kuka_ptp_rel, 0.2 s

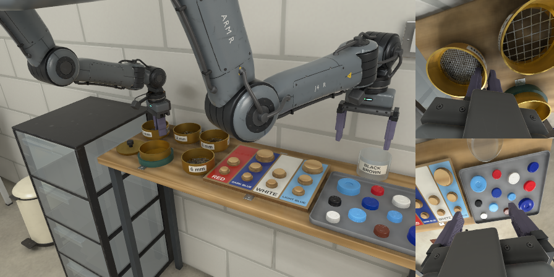R joints 11 4 26 88 -6 -100 -20, 462 -436 173, 0 0 -100, 0 -100 0, 94. L joints 18 4 -2 57 -16 -75 -9, 513 249 32, 0 0 -100, -42 -91 0, 17. Torso joints 652. Base. Camera -305 -511 541, 74 50 -45, 53 -84 -6

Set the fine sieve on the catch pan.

L: PTP_REL {A1 -0.13, A2 -0.03, A3 -0.06, A4 0.16, A5 0.03, A6 -0.02, A7 0.05}
L: GRIP(0.0)
